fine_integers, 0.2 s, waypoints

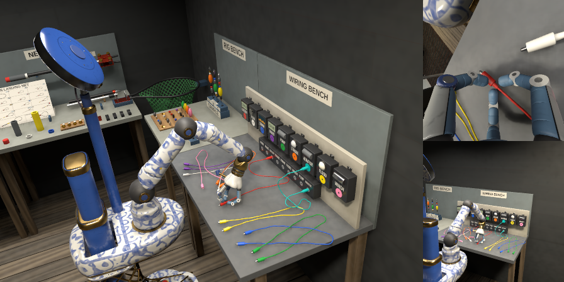R 419 -47 828, -52 -8 -85, 84 14 -52, 20, tips 0 -18 132, 15 9 133, -16 9 133. Base. Camera -45 -1334 1930, 28 83 -49, 92 -37 -10
41934,-4682,82770,-17579,-20809,5834,2024,0,-1831,13242,1539,934,13257,-1564,902,13260,0,0,0

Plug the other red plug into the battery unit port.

41950,-4697,82457,-17593,-20822,5776,1530,0,-1843,13246,1140,657,13219,-1151,626,13218,0,0,0
